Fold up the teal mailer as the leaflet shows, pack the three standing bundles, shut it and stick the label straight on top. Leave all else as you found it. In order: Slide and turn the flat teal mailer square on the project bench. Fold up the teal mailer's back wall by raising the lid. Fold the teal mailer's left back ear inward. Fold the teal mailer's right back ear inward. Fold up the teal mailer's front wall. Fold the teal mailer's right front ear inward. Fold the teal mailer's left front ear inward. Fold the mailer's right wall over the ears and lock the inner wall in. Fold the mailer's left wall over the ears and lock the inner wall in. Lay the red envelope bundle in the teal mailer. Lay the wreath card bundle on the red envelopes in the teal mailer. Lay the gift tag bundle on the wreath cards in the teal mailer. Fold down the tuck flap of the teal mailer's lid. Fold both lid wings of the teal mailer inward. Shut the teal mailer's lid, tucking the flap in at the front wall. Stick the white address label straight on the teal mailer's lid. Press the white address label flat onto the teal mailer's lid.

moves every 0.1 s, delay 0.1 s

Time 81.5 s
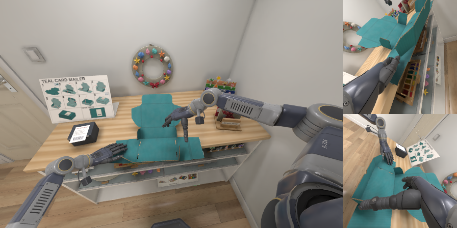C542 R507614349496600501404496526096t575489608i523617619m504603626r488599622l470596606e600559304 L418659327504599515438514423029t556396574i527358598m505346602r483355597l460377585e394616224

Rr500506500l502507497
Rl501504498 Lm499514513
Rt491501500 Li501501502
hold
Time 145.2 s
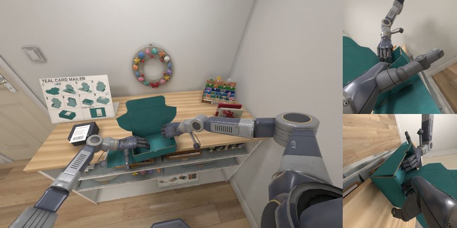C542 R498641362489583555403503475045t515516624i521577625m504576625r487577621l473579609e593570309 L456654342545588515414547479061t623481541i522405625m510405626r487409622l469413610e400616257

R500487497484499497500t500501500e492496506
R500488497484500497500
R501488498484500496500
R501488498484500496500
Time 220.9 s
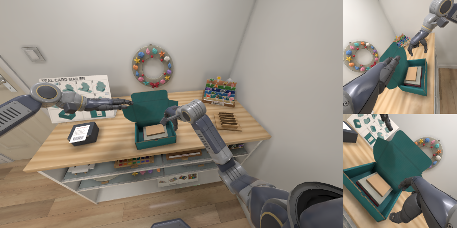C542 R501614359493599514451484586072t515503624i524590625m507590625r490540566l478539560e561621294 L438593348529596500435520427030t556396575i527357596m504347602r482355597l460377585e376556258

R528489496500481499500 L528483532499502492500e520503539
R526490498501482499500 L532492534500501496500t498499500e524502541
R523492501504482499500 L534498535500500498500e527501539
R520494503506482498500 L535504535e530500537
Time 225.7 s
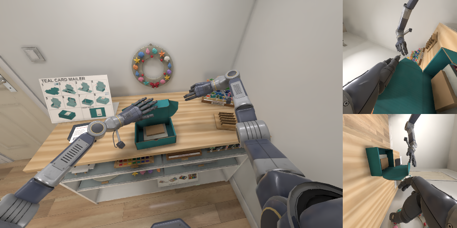C542 R531602402454568557416489447072t515503624i524590625m507590625r490540566l478539560e572585316 L462610369527565571424559474026t556396574i527363603m504346602r482355597l460377585e391604261

L476480488494502503500i500495495e484476494
L464485497503507509500i500494494e496497494
L459488502508509511500i500495495e501505496
L459490504509510512500e501503499
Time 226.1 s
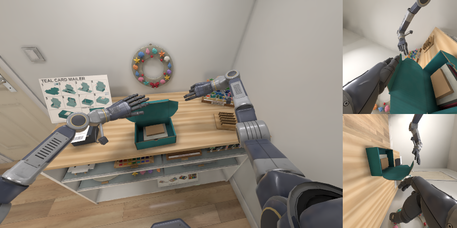C542 R531602402454568557416489447072t515503624i524590625m507590625r490540566l478539560e572585316 L447602365525570567417551478029t556396574i527358598m504346602r482355597l460377585e382593258

L459490504509509512500i500499499e500498503
L459490504509509512500e499494505
L457492505509509513500e499490508
R500499498 L455494506508509513500e498485511
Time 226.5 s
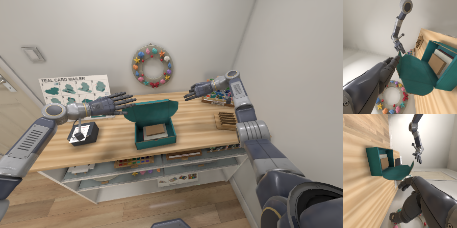C542 R531602402455568557416489447072t515503624i524590625m507590625r490540566l478539560e572585316 L431598367523565572408538495029t556396574i527357597m504346602r482355597l460377585e382592258

L453500508505509513500e499481516
L452506509501508514500e501478521
L452510510498506513500e504475525
L456512510497505512500e507474527
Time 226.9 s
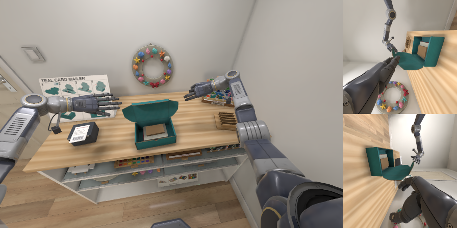C542 R531602402455568557416489447072t515503624i524590625m507590625r490540566l478539560e572585316 L410599371520565573402519509029t556396574i527357597m504346602r482355597l460377585e382585264

L473507505498503507500
hold
L499499499500499501500
hold
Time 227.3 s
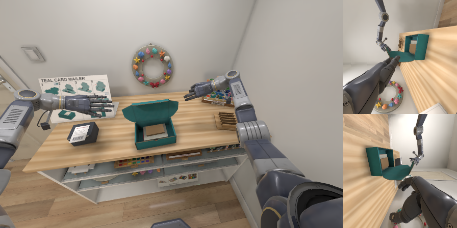C542 R531602402455568557416489447072t515503624i524590625m507590625r490540566l478539560e572585316 L400602373517568571402511513029t556396574i527357597m504346602r482355597l460377585e384578270

L501500499
hold
R500499498
hold
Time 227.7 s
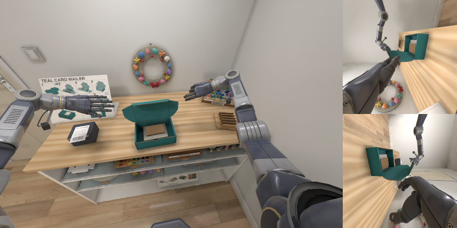C542 R531602402455568557416489447072t515503624i524590625m507590625r490540566l478539560e572585316 L400602373516568571401511512029t556396574i527357597m504346602r482355597l460377585e383578270

hold
hold
Lt503502501i499501501
Lt518519511i498509510m500507506r500502502
R500499498 Lt521547530i496522520m500521516r502511511l502503504
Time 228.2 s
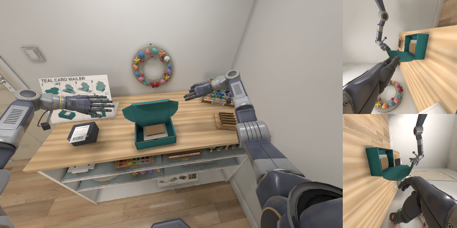C542 R531602402455568557416489447072t515503624i524590625m507590625r490540566l478539560e572585316 L400602373516568571401511512030t557397575i527358598m504347602r482355597l460377585e383578270

Lt501575543i495532523m500537520r504521517l505506507
Lt458590540i496523515m500536516r504527518l509513513
Lt446573522i498517508r503519511l509513512
Lt458544505m500512503r502517507
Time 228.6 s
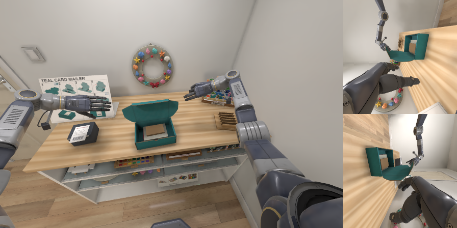C542 R530602402455568557416489447072t515503624i524590625m507590625r490540566l478539560e572585316 L400602373516568571401511512080t551482624i521388621m504386624r486380616l467386595e383578270

Lt479520497i500505502r501511504l502504503
Lt493508498l502504503
Rt500499500i500501500 Lt493503499
Rt500496500i499505500m499503500r500499505l501500501
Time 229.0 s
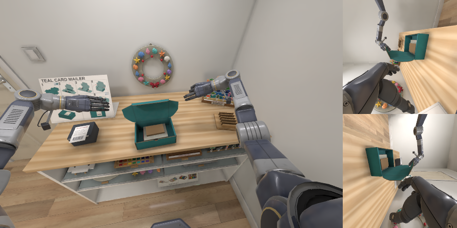C542 R530602402455568557416489447072t515503624i524590625m507590625r490540566l478539560e572585316 L400602373516569571401511512096t519513623i521394624m504393626r488393621l471395602e383578270

Rt500491500i498509500m499508500r499501524l502498514
Rt500487499i498513499m498513500r497527550l499510538
Rt500488499i498508500m498513500r498561549l493542546
Ri499506499r499561529l491562529
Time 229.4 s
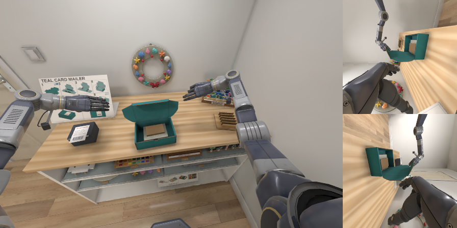C542 R530602402455568557416489447094t515492624i522602625m505601626r489550606l479540588e572585316 L400602373516568571401511512096t515512623i521394624m504393626r488393621l472396602e383578270

Rr500536506l494549508
Rr500516498l499528493
Rr500508499l501512494
R499505499t500509502i500495501m500495500r500498499l501500500 L505504500t500495501i500509501m500505499r500506500l500503502
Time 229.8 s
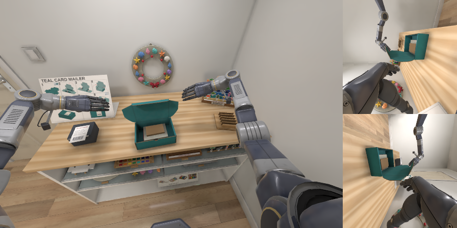C542 R530602402455568557416489447096t515488623i521605624m504606626r488603622l472600605e572585316 L400602373516568571401511512096t515512623i521394624m504393626r488393621l472396602e383578270

R497515499r500496499l500499500 L514513503
R495522499t500508501i500493501 L520520505i500507501m500505500r500505500l500503502
R495523499i500495500m500496500r500496500l500499500 L521522506t500494500m500506500r500505500l500504502
R493522499m500496500l500498501 L521522505t500494501i500503500m500502500l500504502
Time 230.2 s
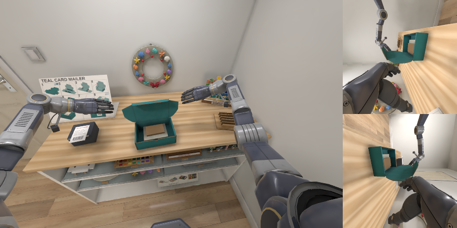C542 R529609402454568557416489447088t515497625i521598626m504601626r488600621l472600604e571588316 L406609375516569571401511512091t515507624i521403625m504399625r488399621l472399604e385582271

R490520498m500496500l500497502 L521522505t500486502i500507500m500503500
R490515497t500504501i500499500m500499500 L516516504t499499500i500499500m500502500e506506506
R495506498t500499500i500501500m500498500l501497502 L508507501i500497500
Rt500499500l500499500
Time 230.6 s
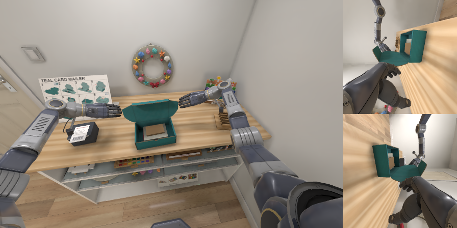C542 R525617402454568557416489447083t515499625i521596625m504597626r488597622l472597606e568592314 L413617378516569571401511512081t515500625i521404626m504403625r488403621l472403606e387587272

Rl500501500
Lt500501500
Ri500499500l500499500 L500499499
R500500498l500499500 L501499499
R496500494 L506499496
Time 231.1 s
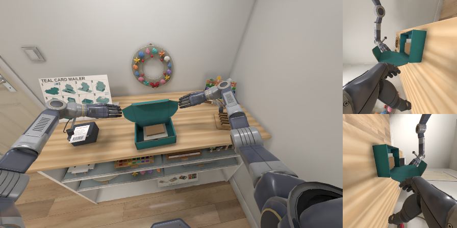C542 R525617402455568557416489447084t515497625i521596625m504596626r488597622l472596606e568592314 L413617378516569571401511512084t515503624i521404626m504403625r488403621l472403606e387587272

R493499489500501500500l500502500 L510499492500499500500
R495499483500502500500e508519488 L511500486500498500500
R498499478500502500500 L511499481500498500500
R496500473500503500500m500506499 L515500478500497500500
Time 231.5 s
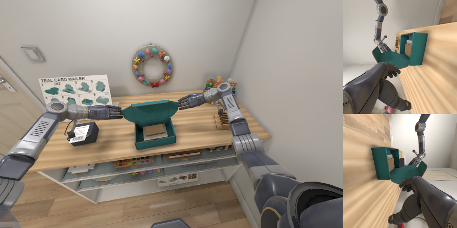C542 R523617397456568558415489449081t515497625i521596625m504591626r488597622l472598606e570598311 L416617374515569571401511510082t515503624i521404626m505407625r488403621l472403606e386589268

R491500471500503500500m500508499 L520500477500496500500m499495500
R484500470500502500500m500511499 L526500479500497500500m499492500e495507481
R480500473500502500500m500512499r500501500 L529500483m499492500e497504488
R477500479500500500500m499510499 L530500490500501500500m499493500e500502498
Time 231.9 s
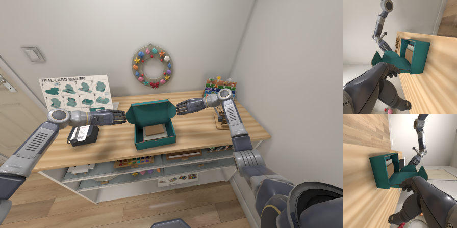C542 R519617386459568560413489453083t515497625i521596625m504594625r488596622l472598606e573610302 L425617365511569572401511505083t515503624i521404626m504406626r488403621l472403606e383593258

R475500485500497500500 L529500497500503500500m499494499e503500507
R477499493500496500500 L525499504500504500500e505498514
R484499500500497500500 L515499506500503500500m500496499
R507499503500500500500m500502500 L493500500500500500500m501500500
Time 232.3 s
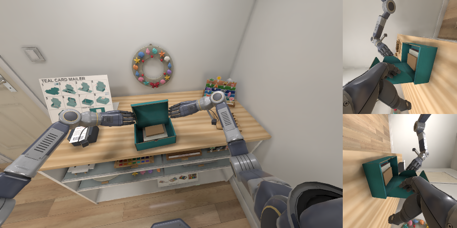C542 R509617381457568559414489450086t515497625i521596625m504600625r488597622l472598606e570613299 L436617365514569571401511509086t515503624i521404626m503400625r488405622l472403606e383593260

R529498505500503500500m500500501 L473498492500497500500m501503500
R538486511500504500500 L461485495500496500500m500504500e492493489
R533475516500503500500m500498501 L463474501500497500500m500503500e492484499
R520481512m500497500 L477482503e496487503
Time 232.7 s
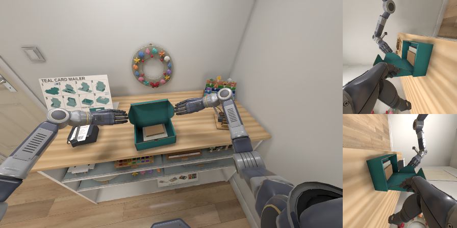C542 R521613385459568560413489453086t515497625i521596625m504600625r488597622l472598606e572611301 L424613364512568572401511505084t515503624i521404626m504403625r488403621l472403606e382592257

R507494505m500496500 L493494501
R501499500
hold
hold
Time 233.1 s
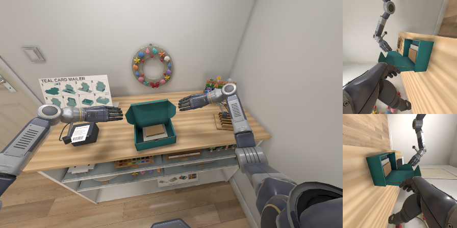C542 R524610387459569560412489453084t515497625i521596625m504597626r488597622l472598606e574607303 L420610365511569572401511505084t515503624i521404626m504404625r488403621l472403606e381589257

hold
R496494502494502507500 L502494503498497492500
R492489505487505513500 L505488506494494484500
R490487505485506514500 L506486506493493480500
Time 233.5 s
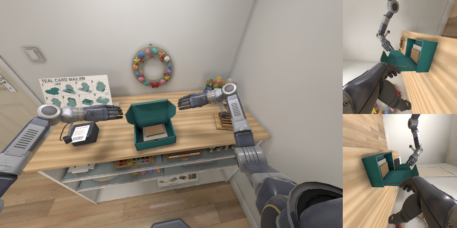C542 R522609388456569557412480457084t515497625i521596625m504596626r488597622l472598606e574607304 L421609366515569570402520501084t515503624i521404626m504404625r488403621l472403606e381590258

R490486504485506515500 L506487505493492480500
R490486504485506515500 L506487505493492480500e504506504
R490487505485506515500 L506486506494493480500e504505504
R490487505486506515500 L506487506494493481500
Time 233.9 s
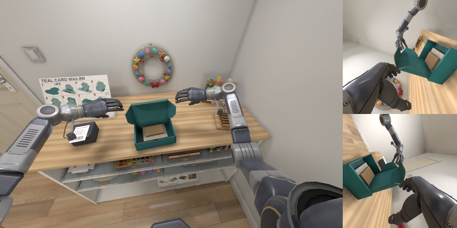C542 R517603390445570545417452473084t515497625i521596625m504596626r488597622l472598606e570604307 L424603368529570565413548487084t515503624i521404626m504404625r488403621l472403606e383593259

R489487504486506514500 L508488506493493481500
R482490500486505514500 L515489506494493481500
R473493496487505513500 L525491507495493483500
R462498490492503508500e487514492 L538498507497496490500e509508508
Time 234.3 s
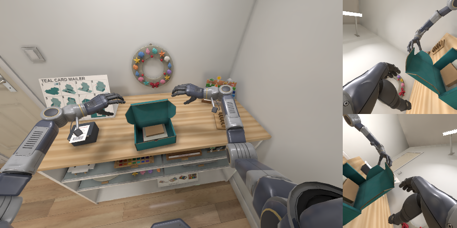C542 R510598391433566534428431492084t515497625i521596625m504596626r488597622l472598606e566606307 L430598372542566562432568473084t515503624i521404626m504404625r488403621l472403606e386597260

R458503485498502502500 L545504506498498497500e507504509
R469505483499506498500 L536505500498494500500e500499501
R484504482498511497500 L523503492497489501500e491493491
R492502482497510499500 L516501488497490499500
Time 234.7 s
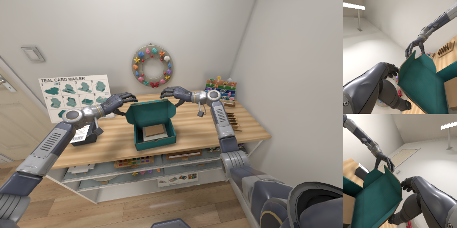C542 R495599385434566536430429502084t515497624i521596625m504596626r488597622l472598606e561613302 L445600373541567562439571464084t515503624i521404626m504404625r488403621l472403606e388599261

R492503482496505502500 L515503487497496497500
R491506483495496503500 L516507489497504495500
R491509482495488503500t502502500 L516509489497512495500t502499500
R497510484495483504500 L511510487497517495500
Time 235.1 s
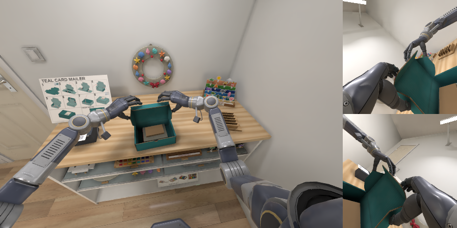C542 R491601378434567533431428508085t513496624i521596625m504596626r488597622l472598606e560619296 L452602369543568559443572460084t513504624i521404626m504404625r488403621l472403606e386599259

R502510485495481504500t503502501 L506510486497519495500
R504509486494482502500t504502501 L504509486496518495500t503498500e508502511
R503508487494483500500t504503501 L504508486495517496500t503498501e504495514
R503509487494484499500 L504508487494516498500
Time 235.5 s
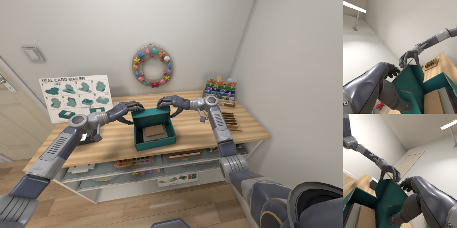C542 R492606371426566508433426496086t514496624i521596625m504596626r488597622l472598606e560616299 L455606362562567541439574472085t514504624i521403625m504404625r488403621l472403606e391604261

R503510487493485498500 L504509488494515499500t503498501i500501500
R503510487493485497500t503503500 L504510488493514500500
R503509489493486497500t502503500 L503510489492513500500t503497500i500502500
R502505493496492498500 L501506493495509501500
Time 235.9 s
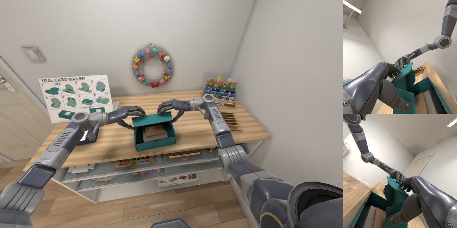C542 R493610365429568484433427488085t516497624i521597625m504596626r488597622l472598606e559610305 L457610356570569520435573479085t516504624i521403625m504404625r488403621l472403606e392601267

Lt501497500
R501500498500500499500
Rt500503501m501500500 Lm500500501
R500499499 Lt499497501
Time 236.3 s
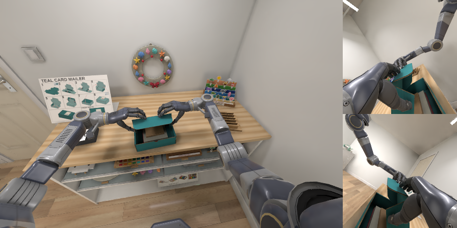C542 R494611364430569479432428487085t516497624i521597625m503597625r488597622l472598606e559607307 L457611355570570514433572480084t517503624i521403625m504404625r488403621l472403606e393599270

R500499499t499503500i500495500r500496500l500499501 L501500498500499501500i500502501
R504496498501503498500t499501500i500488500r500489500l500492503 L501500495499493505500t499497501i500503501
R508494496501506495500t499503500i500499500r500495500l500495502 L502501491498487510500e483496477
R509493495501507494500t500509502i500500501m500498500 L503501488499484513500
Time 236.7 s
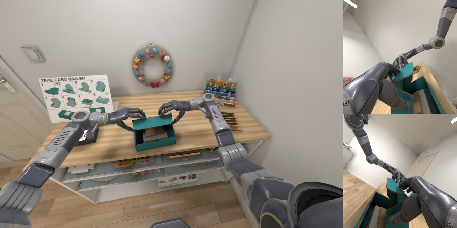C542 R495610363432571482430429488082t516497624i521590625m504597625r488590622l472591608e560608307 L457611354566573518431568475084t515502625i522402625m504403626r488403621l472403606e392599267

R508493496502508493500t500508501i500502501 L503502488499485514500t500497501r500504500l500504502
R505493493502513489500t500508501i500496501m500496500r500499500l500501500 L503505487496489515500t500494501i499505501
R501492490503518485500t500506500i500495500l500501500 L504507485492492516500r500504500l500503501
R497492487502520484500t500500499i500497499m500493500r500493500l500496500 L504508484491492515500e483458500
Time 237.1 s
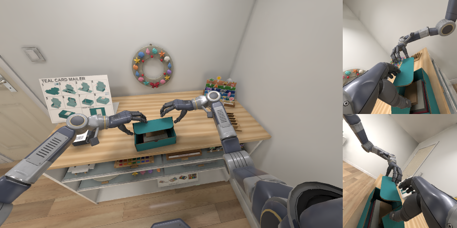C542 R498608362441581495419441499071t515506625i521591626m504594625r488590622l473590609e564613302 L457613349545586525425551458080t515498626i522403625m504402626r488407621l472406608e383594258

R494493487500521485500t499505499i500493499m500488500r500489500l500496500 L503509486492492514500
R491497488498522486500t499506499i500491499m500488500l500497500e506506492 L501506492495495509500t500499500r500496500l500494498
R491499491497518490500t500501500i500499500m499500500r500498500l499500499 Lt500498500m500503500
R495499496498509496500t501509499i500495500m500498499r500498500l499498498 L499502500499499501500t500496500i498505501r500496500
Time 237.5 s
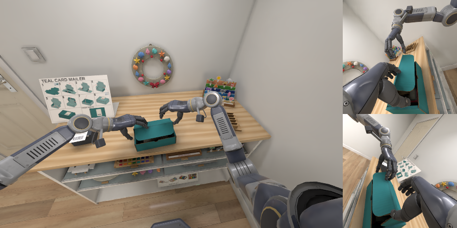C542 R495606357462592510412461527055t515512625i521582625m504582626r488580622l474583611e567617296 L458615344529593520422535448078t515495626i522404626m504401626r488406621l473407608e377578259

Rt500503500m500496500l499503498 Lt500496500
Rt500504500i500496500m500496500l499499498 Lt500509499i499500500m501502500l499498499
R501500499500500500500t500510499i500493500m500494500 L501499499500500500500i498499499
Rt501517497i500490499m500494499l500498500
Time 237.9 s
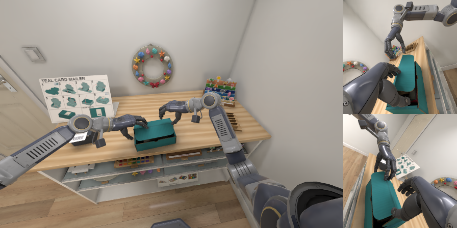C542 R495606357464593510413462532048t515516624i521579625m504580625r488579622l472582609e567618296 L458615344529593520422535448078t515497626i522404626m503402626r488403621l473405607e377578259

R500499499t501516497m500494499 Lt500503499
L500500499m500502499
hold
R500500498500502499500t499483503i500509501m500505501
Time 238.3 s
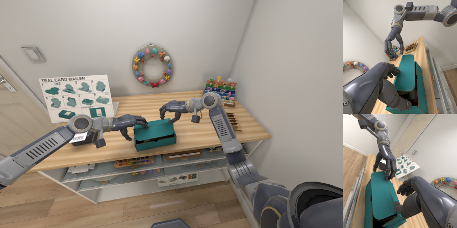C542 R495606357464593510413463532023t516533621i521569624m504573624r488579622l472581609e567618296 L458615344529593520422536448084t515502624i521403625m504403625r488403621l473405607e377578258

R494501495496512493500 L500501500499500501500i501501500
R487501491493522488500 L499502501
R486500490493525486500 L499502501499499501500m501501501
R487500491494524488500 Li500501501
